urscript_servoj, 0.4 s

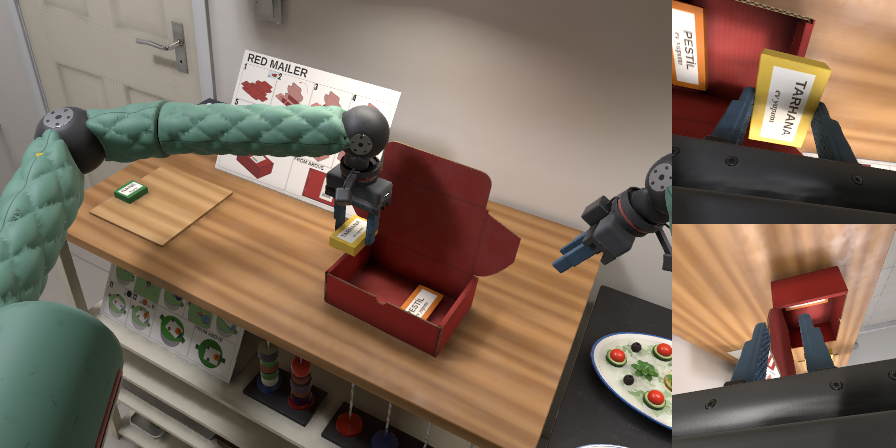R joints 110 55 -91 92 124 -84 -48, 806 -297 219, 2 50 -87, -100 4 0, 30. L joints 106 33 -92 98 104 -95 64, 773 63 134, 0 1 -100, 4 100 1, 55. Torso joints 463. Base. Camera -3 -335 817, 69 39 -61, 52 -85 4
servoj([1.9130, 0.9684, -1.5895, 1.6072, 2.1665, -1.4693, -0.8391]) # right
rq_move(184) # right
servoj([1.8552, 0.5701, -1.5972, 1.7141, 1.8160, -1.6620, 1.1113]) # left
rq_move(127) # left
set_torso([0.463])
set_base([0.000, 0.000, 0.0000])

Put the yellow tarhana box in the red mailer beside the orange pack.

servoj([1.9149, 0.9666, -1.5892, 1.6082, 2.1662, -1.4696, -0.8359]) # right
servoj([1.8332, 0.4690, -1.6087, 1.6689, 1.8004, -1.6218, 1.1589]) # left
rq_move(132) # left
set_base([0.000, 0.000, 0.0003])
